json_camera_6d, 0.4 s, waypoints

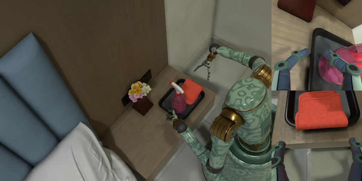R 402 -99 1948, -36 84 41, -75 -52 40, 83, tips 0 -49 97, 0 49 97. L 187 133 1843, -32 -37 87, 49 -85 -18, 18, tips 0 15 96, 0 -15 96. Camera 1768, -12 -49 -86
{"right": {"position": [0.402, -0.099, 1.948], "rotation": [-0.554, 0.163, -0.817, -0.750, -0.523, 0.404], "gripper": 0.083, "thumb": [0.000, -0.049, 0.097], "index": [0.000, 0.049, 0.097]}, "left": {"position": [0.187, 0.133, 1.843], "rotation": [-0.812, -0.367, -0.454, 0.488, -0.853, -0.185], "gripper": 0.018, "thumb": [0.000, 0.015, 0.096], "index": [0.000, -0.015, 0.096]}}

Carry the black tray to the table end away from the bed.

{"right": {"position": [0.402, -0.116, 1.928], "rotation": [-0.554, 0.161, -0.817, -0.750, -0.522, 0.406], "gripper": 0.083, "thumb": [0.000, -0.049, 0.096], "index": [0.000, 0.049, 0.097]}, "left": {"position": [0.176, 0.128, 1.817], "rotation": [-0.812, -0.367, -0.455, 0.489, -0.853, -0.184], "gripper": 0.018, "thumb": [0.000, 0.015, 0.096], "index": [0.000, -0.015, 0.096]}}
